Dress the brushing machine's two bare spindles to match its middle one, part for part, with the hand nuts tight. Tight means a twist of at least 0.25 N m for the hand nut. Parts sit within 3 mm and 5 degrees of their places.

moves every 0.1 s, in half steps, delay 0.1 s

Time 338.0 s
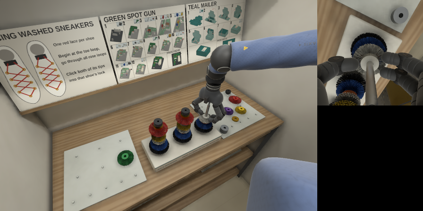C543 R555648388501600498575498434037t500469658i515529661m485529661e641529330

R533490528
R555500538e520500488
R572512548
R582522551
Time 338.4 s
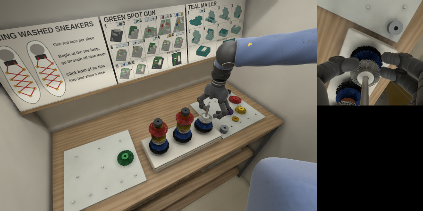C543 R564648395501600497575498434037t500470658i515529661m485529660e643528329

R585528553503500499500
R584532550
R583534549
R583534549503500499500e550548510
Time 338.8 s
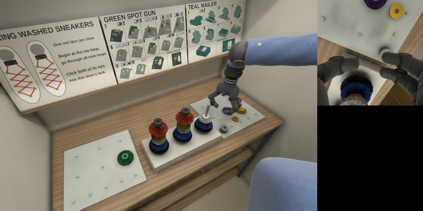C543 R582654407500600498575498434037t500470658i515529661m485529660e651533329

R584534547e552552509
R586538546503500499500e541540505
R584534547
R583532549e539546508
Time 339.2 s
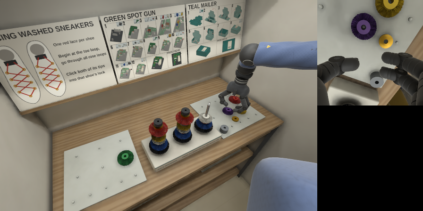C543 R601661418500600499575499434037t500470658i515529661m485529660e660543331

R584532547503500499500e542554510
R583534544
R573526541
R556518534
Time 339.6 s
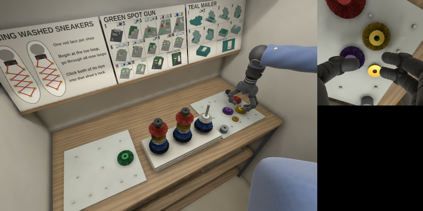C543 R619668428499600499575500434037t500470658i515529661m485529660e667552334

R536512525
R516506512
R503500502
R498498499
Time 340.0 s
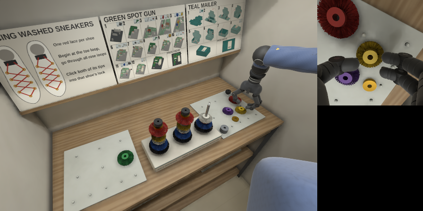C543 R626671433500600499575500434037t500470658i515529661m485529660e667555335

hold
hold
hold
R497498498
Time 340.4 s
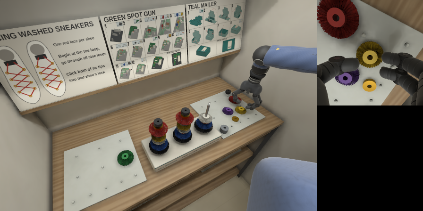C543 R626671433500600500575500434037t500470658i515529661m485529660e668555335

R497496498
hold
hold
R498500499
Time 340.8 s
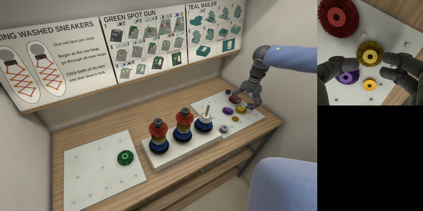C543 R626670433500600500575500434037t500470658i515529661m485529660e667555335

hold
R498512499
R497528498
R497538498e515528506
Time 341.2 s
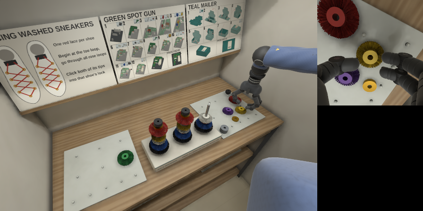C543 R626672433500600500575500434037t500470658i515529661m485529660e668555335

R497536498e524542507
R498528499e522538506
R498520499
hold
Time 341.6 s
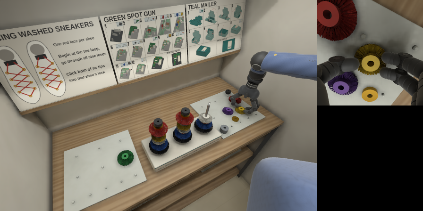C543 R626679433500600500575500434037t500470658i515529661m485529660e671562337

hold
R498502499
hold
Rt500502500i500498500m500498500
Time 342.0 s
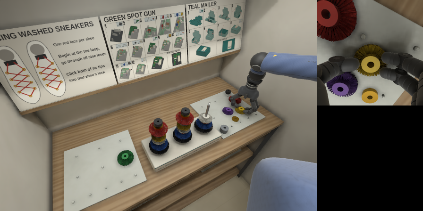C543 R626680433500600500575500434037t500470658i515529660m485528660e671563338

Rt500505500i500495500m500495500
hold
Rt500504500i500495500m500495500
Ri500495500m500495500
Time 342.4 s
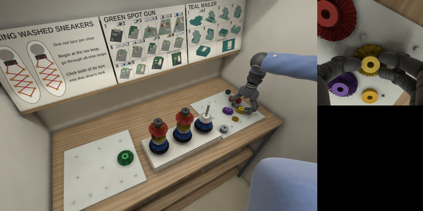C543 R626680433500600500575500434028t500474658i515525660m485524660e671563338

Rt500497500i500495500m500495500
Ri500495500m500499500
Ri500495500m500501500
Ri500495500
